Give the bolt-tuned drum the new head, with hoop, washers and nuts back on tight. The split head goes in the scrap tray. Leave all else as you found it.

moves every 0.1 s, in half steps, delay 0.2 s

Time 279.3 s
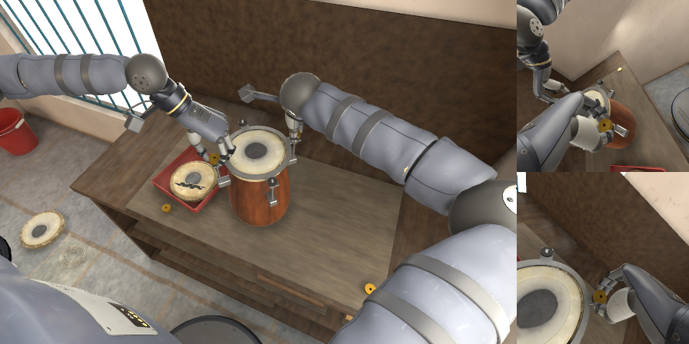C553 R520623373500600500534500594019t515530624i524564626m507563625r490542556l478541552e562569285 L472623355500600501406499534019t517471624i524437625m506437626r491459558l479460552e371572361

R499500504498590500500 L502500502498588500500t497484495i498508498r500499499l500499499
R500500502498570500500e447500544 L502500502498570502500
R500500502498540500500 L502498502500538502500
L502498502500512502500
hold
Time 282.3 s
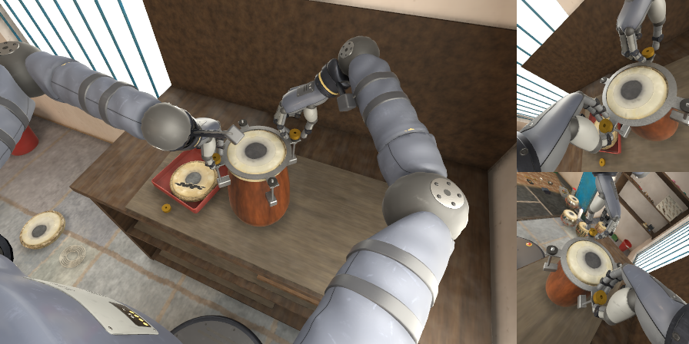C553 R520624374500600500400500510027t515526625i524568626m506567626r490540566l479539560e549581298 L472624356501600500490500400027t515474625i524433626m506432625r490459563l478461557e396568365

Lr500501501
hold
R500500502500502498500t500506500i500493500m500495500 L500500500t500494500i500506500m501505500r500501501l500500501
R500500502500504498500 L500500500498504500500r500500501e494486499
R500500500500508500500t500501500i500493500m500494500 L500500500500508500500t500499500i500506500m500505500e494474497
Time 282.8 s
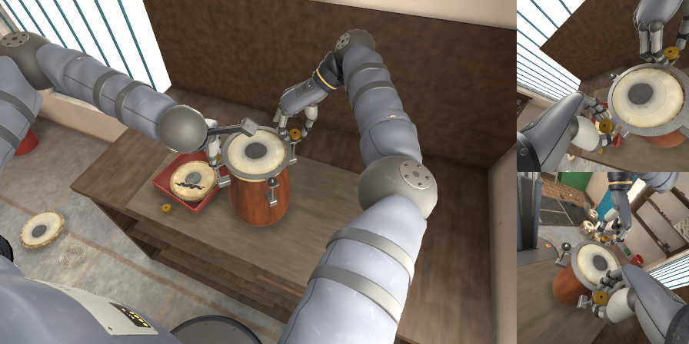C553 R520623373500600500400499493027t515526625i524568626m506567626r490540566l479539560e544580302 L472623356500600501507501400027t515474625i524433626m506432625r490459565l479461559e402565364

R500500500500516500500t500506499i500496499m500498499 L498500500500514500500t501496499i500502499m500501499e486474498
R502500500500526500500t501513496i499494497m500495497r500500498l500501498 L500500500500526500500t501489497i499505498m500504498r500500499l500499499
R502500500500542500500t502520494i498492497m500493496r500500497l501500497 L500500500500542500500t501482495i498508497m500506497r500500497l501500497
R502500500500560500500i498490497m500491496l501501497 L500500500500560500500t500480494i498509497m499508497
R500500500500580500500i498490497r500500497l501501497e567498433 L500500500500580500500r500500497l501500497
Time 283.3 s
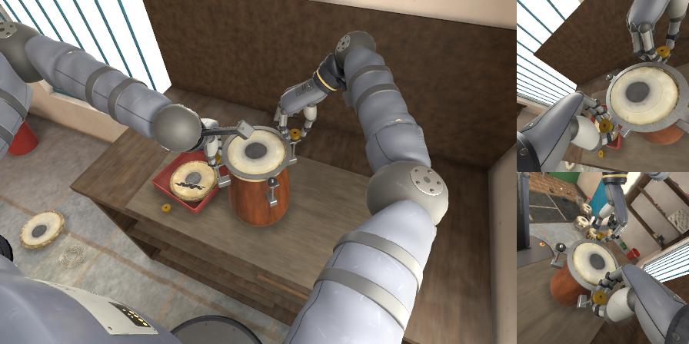C553 R520623374500600499400500505021t514528625i524563626m506564626r490540566l478539559e548580299 L472624356500600500496500400021t516472625i524437626m506436625r490460566l479461559e399560364

R500500500502592500500r500500497 L498500502500592500500r500500497l500500497
R500500500502594500500l500500498 L498498502500594500500
R500500500500592500500t503517495r500500497l500500498 L500500502500592498500r500500497l500500498
R500500500500586500500 L500500502498586498500r500500497l500499498
R500500500500582502500r500501497l500501498 L500498502498580498500e457500487
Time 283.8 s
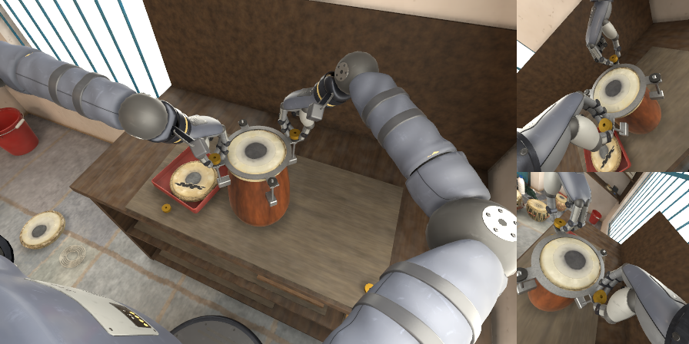C553 R520624373501600500428501569019t514529624i524563626m506564625r490540561l479540555e563579284 L472624355499600500431499427019t516471624i524437625m505436625r491460561l479461555e379563362

R500500500500578502500e502484500 L500500502500578500500
R500500500500578500500 L500500502500578500500t499483494r499499498l500499498
R500500502500578500500r500501498l500501498 L500498502498576500500
R500500502500582500500 L499498504498580500500e511558510
R500500502500588500500 L500500502498586500500t498483495m501508497r500498499l500499499
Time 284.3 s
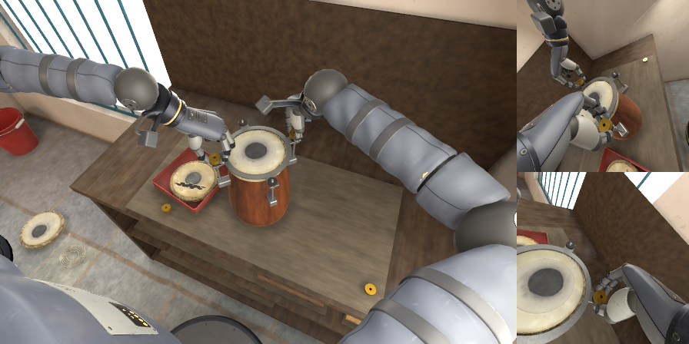C553 R520624373500600500493500600019t515529624i524563626m506564625r490541558l478541553e565574281 L472624355499600501400499494019t516471624i524437625m505436625r490460558l479460552e369564360

R500500502500594500500r499502499 L500500502498594500500
R500500502500598500500e445494558 L502500502500600500500
R500500502500596500500 L502498502498596500500e578520516
R500498502498586500500 L500498502498586500500
R500498502498564500500 L502498500498564502500
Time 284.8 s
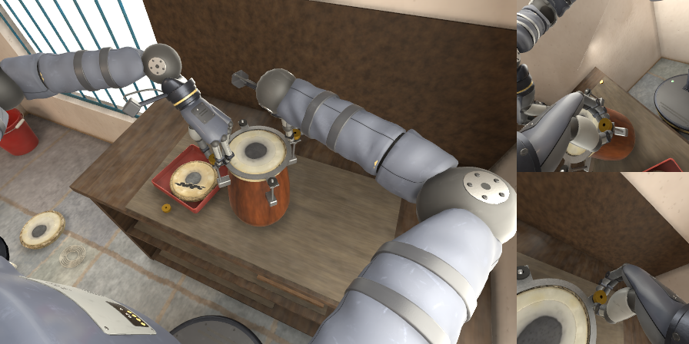C553 R520624373499600501568500574019t515529625i524563626m506563625r490543556l478542551e556571292 L472624356500600501426499567019t515470624i524437625m506436625r490457556l478458551e379576363

R500500500498532500500t504518494 L502498500500532502500
hold
hold
Rt504515495i498492497m500493497
Rt502509498i499495499m500496499 Lt499491498i499505499m500505498
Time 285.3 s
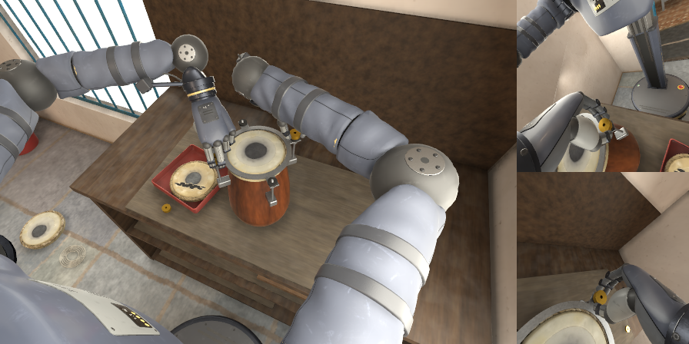C553 R520624373500600500593500536019t515529624i524563626m506564625r490543556l478542551e546573300 L472624356501600500464500593019t515470624i524437625m507435625r490457556l478458551e390577365

R500498502500496500500t500501500i500499500m500499500 L500498500500496500500t500499500i500501500m500501500
R500498502500490500500t500499500i500501500m500501500 L500498500500490500500t500501500i500499500m500499500
R500500500500482500500t500498500i500503500m500503500 L500500500500484500500t500502500i500497500m500497500
R500500500500472500500t500498500i500503500 L502500500500472500500t500502500
R500500500500456500500m500502500 L500500500500454500500
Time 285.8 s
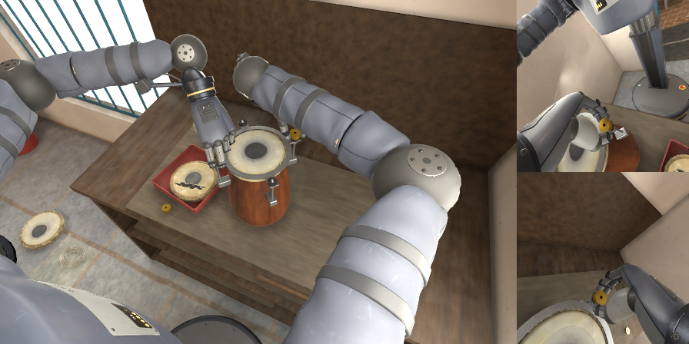C553 R520623373500600500592500539022t515527625i524564626m506564626r490543556l478542551e547572300 L472624356500600500461500592022t515472625i524436626m507434626r490457556l478458551e389577365

R500500500500436502500 L500500500500436500500e444488494
R500500498500416502500 L498500498500416500500
R502500498500408500500e555498442 L498498498500406500500
R502500498502408500500t500501500i500502500r500499501l500499501 L500498498498410500500
R500498500502412502500i500501500r500499502 L500498498498414498500
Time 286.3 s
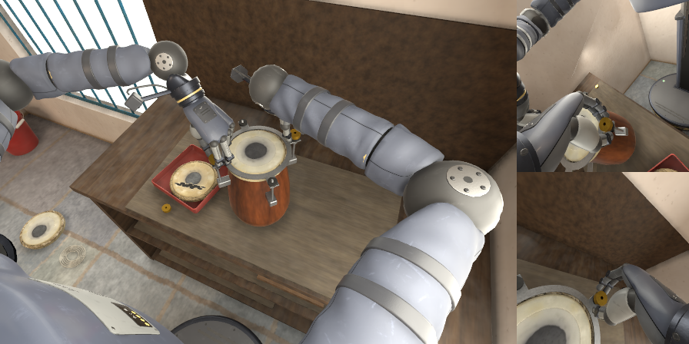C553 R520624374500600499563501578027t515525625i524567626m506567626r490543556l478542551e556573292 L472624356500600501422499563026t515474625i524433626m507432626r490457556l478458551e377575363

R500500500500418502500r500498506l501498505 L500500500500418500500
R502502500500422500500r500499504l501499503e518500474 L500500498500420500500r500500503l500501504
R500500500500420500500 L500500500500420500500r500501504l500501503
R500498500500418502500r500500502l500500502 L500498500500416500500r500503505l501502506
R502502500500416502500 L502498500500414500500r500502505l500500503
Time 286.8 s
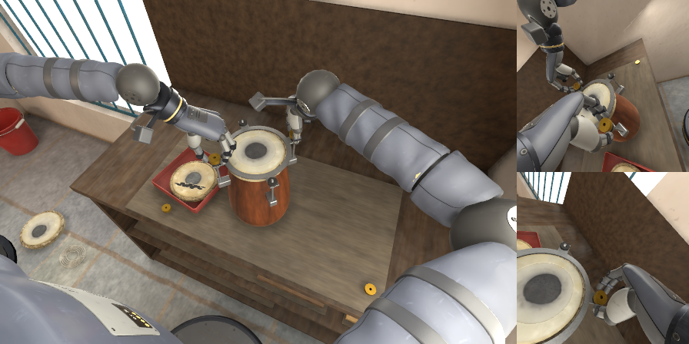C553 R520624374500600499490501599027t515526625i524568626m506567626r490541560l478540555e565574281 L472624356500600500401500490026t515474625i524433626m507432626r490457557l478459551e368568360

R502502500502414500500r500500502 L504500503500412498500i499500500m500501500r500501505l500500503
R500500500502412500500r500500502l500500502 L502500502500412498500l500500502
R500500500500406500500r500500502 L500500500500408500500
R498500500500400500500r500500502 L500500500500402502500r500500501e605494512
R498500500500406500500l501500501 L500500500500406502500l501500501
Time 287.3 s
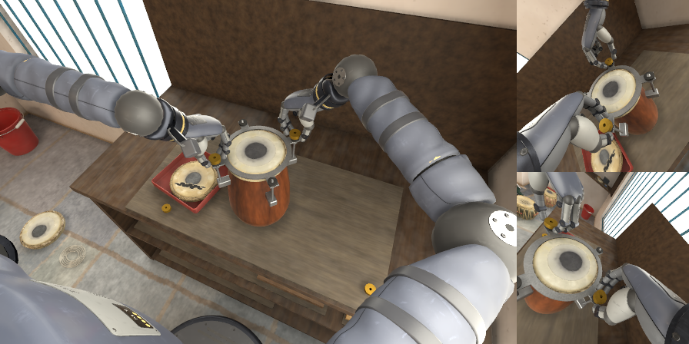C553 R520623374500600500424500564027t515526625i524568626m506567626r490541563l478540557e562581285 L472624356500600500436500423026t515474625i524433626m507433626r490460564l478460557e379567363

R500500500502420500500r500499501 L500500500500418500500r500500501e587478497
R500500500500448498500r500499501 L500502498500446502500e557470495
R500498500500478498500l500499501 Ll500501501
Rr500500501
L498500500500500500500
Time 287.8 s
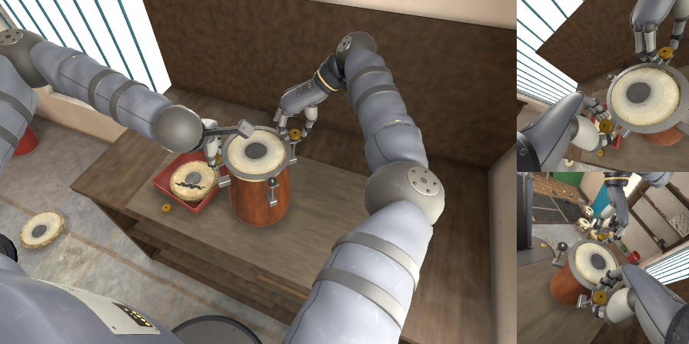C553 R520624374499600500400499499027t515526625i524568626m506567626r490541565l479540559e545581301 L472624356501600500502500400027t514474625i523433626m507433626r490460566l479460559e401563364

R500500500 L500500500
Rt500503500i500496500m500498500 L500500500t500497500i500503500m500502500
R500500500500502500500t500506500i500493500m500495500 L500500500500502500500t500493500i500506500m500506500
R500500500500504500500t500506500i499493500m500495500 L500500500500504500500t500498500i500506500
R500500500500512500500t500501499i499498499m500494499 L500500500500512500500m500506499
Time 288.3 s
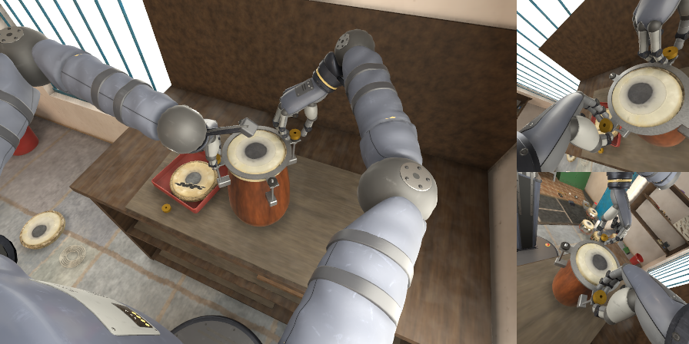C553 R520623374500600500400500494024t515527625i524566626m506566626r490540566l478539559e544580301 L472624356500600500506500400024t515474625i523434626m507434626r490460566l479461560e402562364

R500500500500520500500t501506498i499494498m500498499 L500500500500520500500t501491498i500504499m500503499
R502500500500532500500t502514496i499492497m500496498r500500498l501501498 L500500498500532500500t501484495i499506497m499505497r500500497l500499498
R502500500500546500500t503520494i499489497m500494497r500500497 L500500498500546500500t501478493i499509496m499507496l501500497
R502500498500566500500t503520494i498489497m500493497l501501497 L500500500500566500500r500500497l501499497e432498498
R500500498500584500500r500500497e564498437 L500500500498584500500t501481494r500500497l501499497
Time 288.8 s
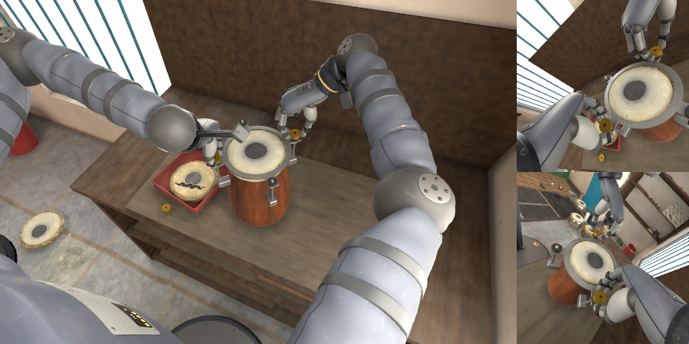C553 R520624374500600499401500513020t514529624i524563626m506563625r490540565l479539558e549582298 L472624356500600500487500401020t515472625i524437626m506437626r490460565l478461558e398562364

R500500500500592500500r500500497l500500498 L500498500498592500500r500500497
R500500500502592500500m499492497l500500498 L500498500500592498500r500500497l500500498
R500500500502590500500t505519495r500500497l500500498 L500500500500590498500t500484496i498509498m500506498r500500497l500500498e432508483
R500500500500586500500 L500500500500586500500t500487496i498508498m500505498l500500498
R500500500500582502500r500501497l500501498e507484491 L500500500500584500500r500499497l500499498e465492489
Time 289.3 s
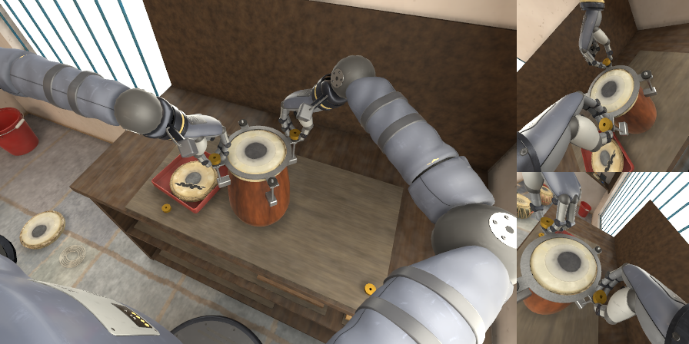C553 R520624374501600499432501573019t513529624i525563626m507563625r490540561l479540555e563581283 L472624356499600500427499431019t516471624i524436625m506437625r490460560l479460555e377564362

R500500500500580502500e497512504 L502500500500580498500t498487496l500499498
R500500500500578500500 L502500498500576498500
R500500500500578500500t507519495r500501498l500501498 L500498498500576500500r499499499l500499499e507540507
R500500502500582500500 L500500498500580500500e516560513
R500500502500582500500t509519494e465504543 L498500498500582500500t498484495i499510497r499498499
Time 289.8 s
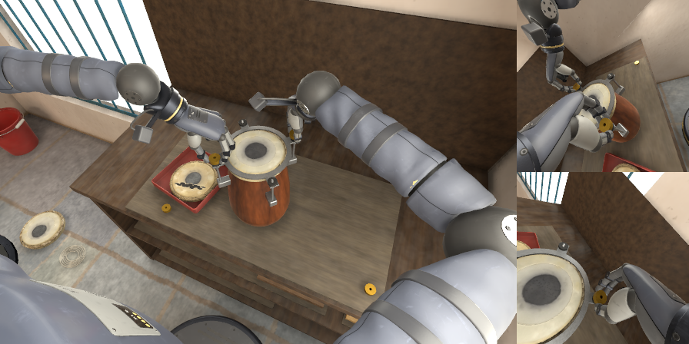C553 R520624373500600500505500600019t511529624i524562626m506563625r490541558l478541553e565579281 L472624356500600500400500505019t516471624i523436626m506438625r490459557l478459551e369565360

R500500500500576500500r500501499 L498500498500576500500t498482495i499511497m500505498
R500500500500558500500 L499500496500560500500i499512496
R500500500498532500500t512520494 L499498496500532500500
Lt496482494
Rt514521494 L499500496500502500500
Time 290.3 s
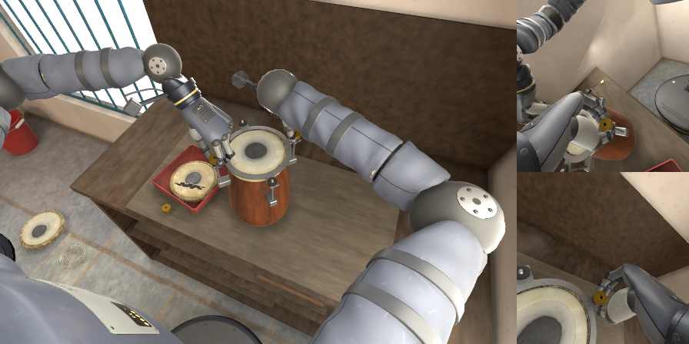C553 R520624374499600501562500579019t509528624i524561626m506563625r490543556l478542551e557579290 L472624356500600500421500562018t517471624i523435626m505439624r490457556l478458551e376575363

hold
hold
L498500498500504500500t495482494
L498500498502508500500
L498500498502514502500
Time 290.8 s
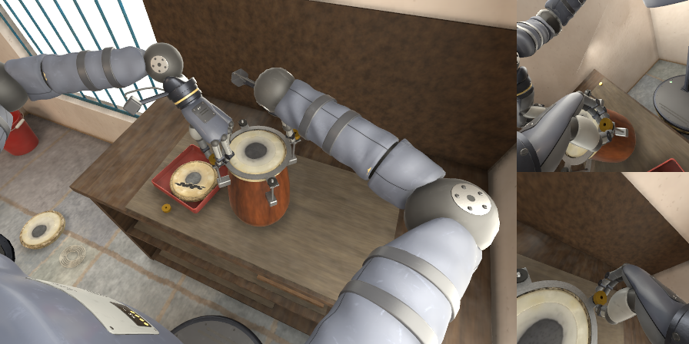C553 R520624374499600500563500578019t509528624i525561626m506563625r490543556l478542551e556579291 L472624356501600500422501563018t517470624i524436626m505439624r490457556l478458551e377576363

L498500498502524502500t494483494
L498500498500538500500
L498500498500550500500e543500509
Re497494504 L498500498502560500500t493483494m501505498
L499498496502560502500
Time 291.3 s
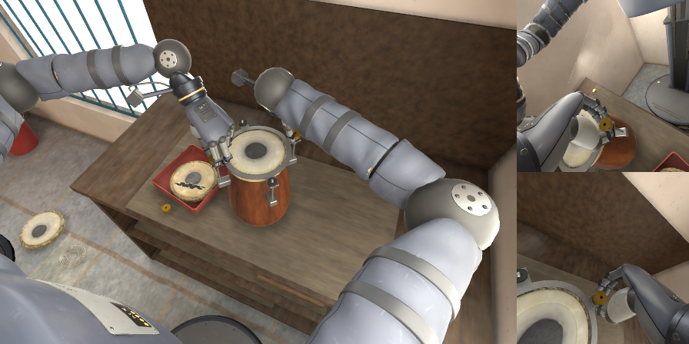C553 R520624374499600500563500578019t510528624i525561626m506563625r490543556l478542551e556579291 L472624356501600500438501578018t517470624i524436626m505439624r490457556l478458551e381577364

L499498496500540502500
Rt514521494m499491496 L496500497500518502500
Lt492482494m502502499
hold
R500500500t511516496i498493498m500494498 Lt493487496i499509497m501502499
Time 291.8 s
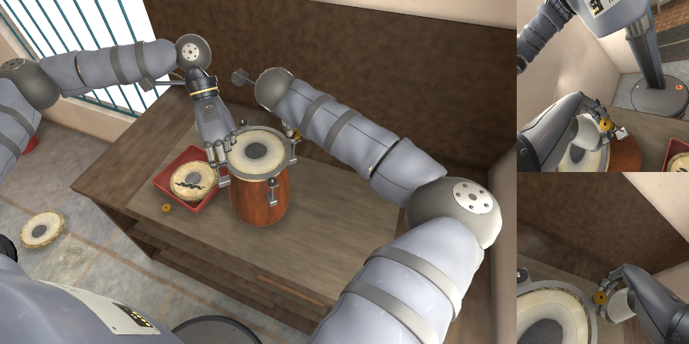C553 R520624374499600500563501578019t510528624i525561626m505563625r490543556l478542551e556578291 L473624356501600499467501594018t517471624i524436626m505440624r490457556l478458551e391577365

R500500500500498498500t503505499i499498499m500498499 L494498497502500500500t498495499i500503499m500501500
R500500500500496498500t500499500i500501500m500501500 L494498497502496500500t500501500i500499500m499500500
Rt500498500i500502500m500503500 Lt500502500i500498500m500498500
R498498500t501497500i500503500m500504500 Lt499503500i499497500m500496500
R498496500t501496500i500504500m500505500 L496496497t499504500i500496500m500495500
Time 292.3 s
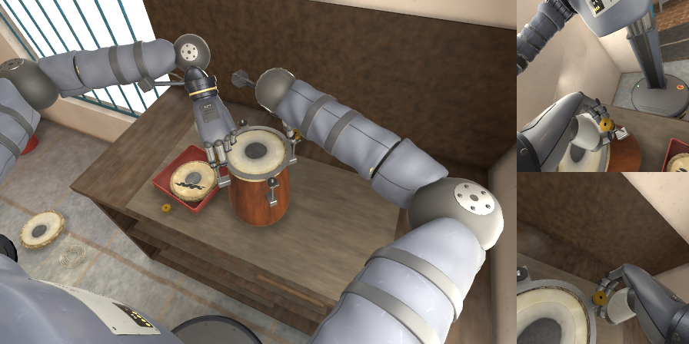C553 R520624374500600500561500579022t509526624i525562626m505563625r490543556l478542551e557578291 L473624356501600500465501594021t518472625i524434626m505439625r490457556l478458551e391577365

R498490500t503490500i499513500m501511501r500500503l500498504 L498490500t498510500i500491500m501488500r500500503l501502503
R500472498t504493500i499511500m501509501r500499504l500499503 L498472500t498507500r500501504l500501503
R505458491500498500500t504496500m501506500r500498507l501498506 L494458499500498500500r500502507l501502506
R528470462500496500500r500499504l501500503 L466460495500490500500r500501504l500501503
R549494429500496500500r500500504l500500503 L437480490500480502500r500499503l500500503
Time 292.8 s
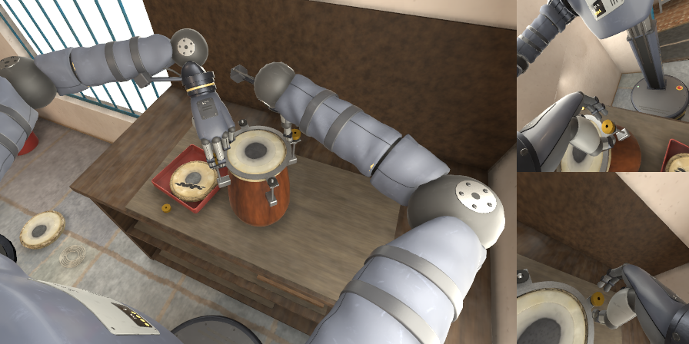C553 R520620374500600500561500579042t513517625i524575626m506575626r490542559l478540554e557577291 L472620356501600500465500594041t516481625i524425626m506426625r490458559l478459554e390576365

R561526408500494502500t501501500r500500502l500500502e567510407 L422516492500474500500t499500500r500500502l500500502
R559550404500492502500r500500502 L422550496500472500500e398516476
R557568408498492500500r500500502 L427572501500472502500
R554576411498494500500r500500502l500500501 L434580506500472502500r500500502l501500501
R553582415498494500500r500499501 L438586507500472500500
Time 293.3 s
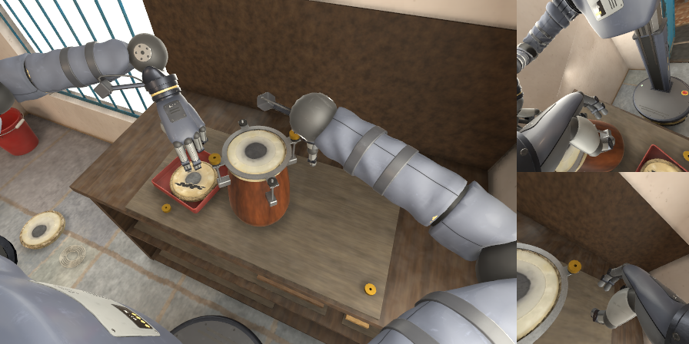C553 R534624353499600500557500582043t515518624i524576626m506575625r490541564l478540558e570578273 L455623354500600500447500585042t515482625i524424626m506425625r490459564l478460558e371576361

R551584415500492500500 L442588507500472500500r500501501
R549584415500492500500l501499501 L446588508500472500500r500501501
R547586416500494500500 L448590508500472500500e449518466
R547588418500494500500 L450592511500472500500e455516467
R547590420500492500500 L452592513500472500500e462516470
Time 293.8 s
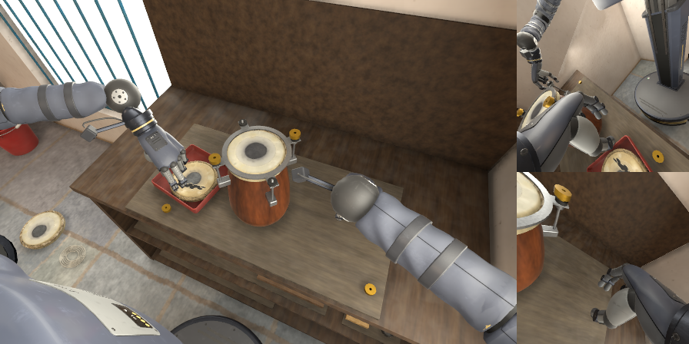C553 R546644333500600500552500585042t515518624i524576626m506576625r490540566l478539559e579586245 L441643356500600500429500570042t515482625i524424626m506425625r490460566l479460559e352584352

R544590422498492500500 L453594513502472500500
R542592422498494500500 L457594514502472500500
R540592423500494500500 L461592514500474500500
R537588429500494500500 L467588517500474500500
R529572446500494500500 L476570514500480500500
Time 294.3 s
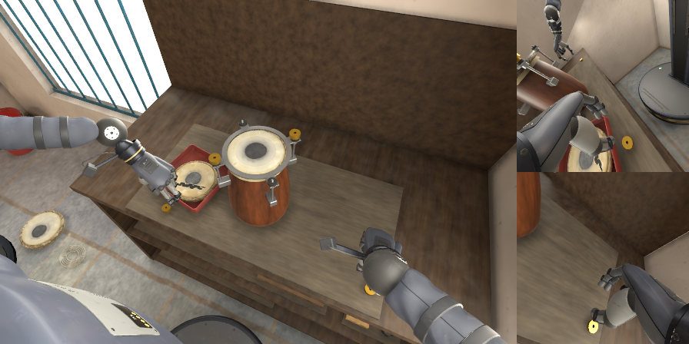C553 R559670310500600499546501589042t515518624i524576626m506576625r490540566l479539560e578588222 L427671359500600500412500547042t515482625i524424626m506425625r490460566l479460559e343589344

R520550463 L484550512502486500500
R509526481 L493526507
hold
R500500500
hold
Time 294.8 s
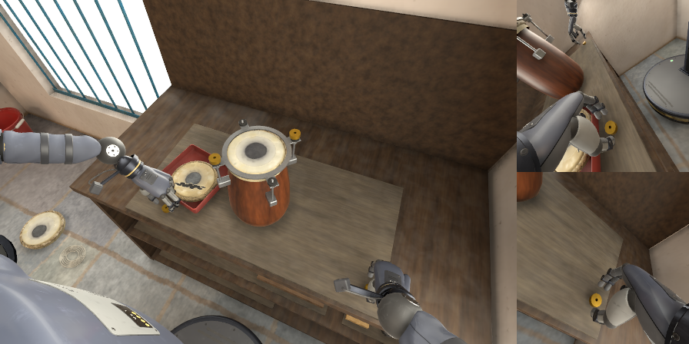C553 R565684299500600499543501590042t515518624i524576626m506576625r490540566l479539560e577589215 L422685362500600500406500535042t515482625i524424626m506425625r490460566l479460559e342594342

R500502500t500504500i500495500m500496500 L500500500t500495500i500505500m500503501
R500512500t500505500i500494500m500495500 L500512500t500494500m500504501
R502524500t500505500i500494500m500495500 L500524500i500506500m500505500
R502526500502498500500t500504500i500494500m500495500 L500526500498498498500t500495500i500506500m500506500e509508505
R502522498t500504500i500494500m500495500 L500520500t500495500i500506500m501506500
R500512498t500504500i500494500m500495500 L500512500500500500500t500495500i500506500m501505500
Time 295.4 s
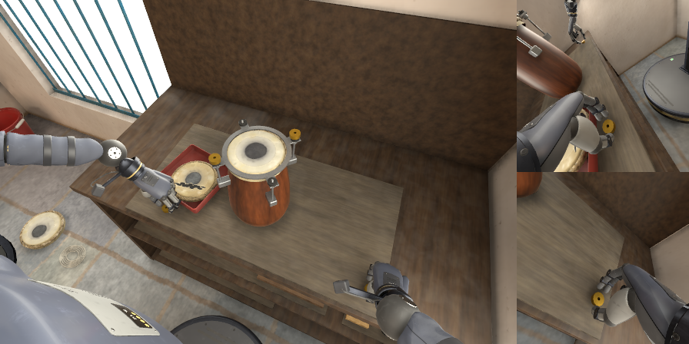C553 R565688299500600500543500590032t515523624i524569626m506570625r490540566l479539560e577591216 L422688362500600500406500535032t515476625i524430626m506429625r490460566l479460559e343595343

Rt500505500i500493500m500495500e503494507 Lt500495500i500506500m500506500
Rt500505500i500493500m500495500 Lt500500499i500501500m500506500
Rt500500499i500498499m500495500 Lt500498499i499502499m500501499
Rt500506498i499497498m500498499l500500499 Lt501491498i499505499m500503498r500500499
Rt501513497i499495498m500497498r500501498l500500498 Lt501485496i499507498m500504497r500500497l500500497
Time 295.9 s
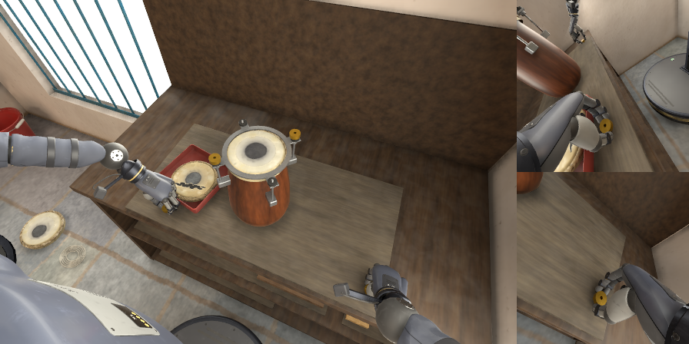C553 R565690299500600500542500591021t515526625i524561626m506564626r490540566l479539560e577591217 L422690362500600500406500535022t515474625i524436626m506437626r490460566l479460559e344596343

Rt502520495i498492498m500495497r500500497l501500497 Lt501485496
R500496500i498491498m500493497 L500496500i499507498m499506498r500500497
R498478502500498500500i498489497m500491497r500500497l501501497 L502478500500498500500r500500497l501499498
R493458503500490500500r500500497 L504456503500492500500l501499498
R479442507500466500500l500500498 L510436503500474500500i498508498r500500497l501499498
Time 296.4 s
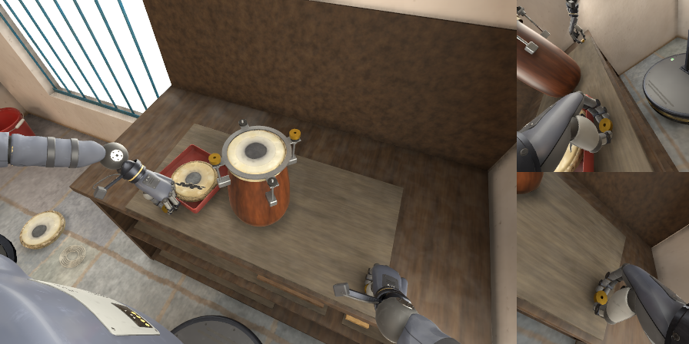C553 R565689299500600500542500591019t515529624i524562626m506564625r491540563l479539557e577591217 L422689362500600500406500534020t514471624i524437626m506436625r490460563l479460556e344596343

R462432512500444500500r500500497l500500498 L517422507500456500500t502486497r500500497l500500498
R455430517500436500500 L525420508500448500500t502485496i498509497m500507497l500500498
R459436518500438500500r499500497l500501498 L529426510500450500500t502484495i498510497r500499497l500500498
R460442520500440500500 L530432513500452500500t502483495m500508497l500499498
R460442522500438500500 L532434513500452500500
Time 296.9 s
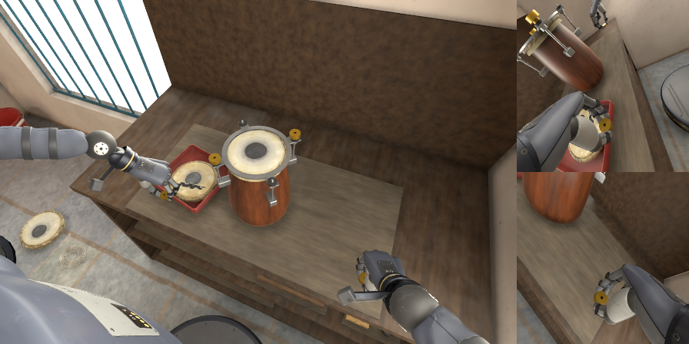C553 R557673302500600500504500600019t515529624i524561626m507564625r491540559l479540554e577584212 L427671364500600500400500503019t514471624i524437626m506436625r490460559l479459553e338588340

R458440524498436502500r500501499l500501499 L536434514500450500500r500499499
R456438526498434502500e511484534 L540434516500448500500
R449432531500426502500e513482550 L550428520498442500500
R444422536500416500500m499491496r500501499l500501499 L561420525500434500500r500499499
R437416541500410500500 L570418529500428498500
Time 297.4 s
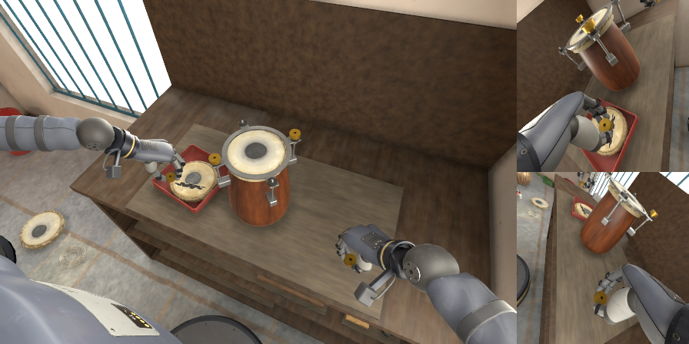C553 R546657308500600499448501586019t515529624i524561626m507564625r490541557l478541552e578580216 L436654367499600500409499459019t514471624i524437626m506437625r490459557l478458551e338584340

R435418545500408502500 L576420532500426498500
R434420547500408502500r500502499 L580426532500428500500e619492571
R432422548500408502500 L584430533500428500500e635482567
R431426552500410500500 L586434533500428500500e645476557
R431432556500410500500e455474649 L590440534500428500500
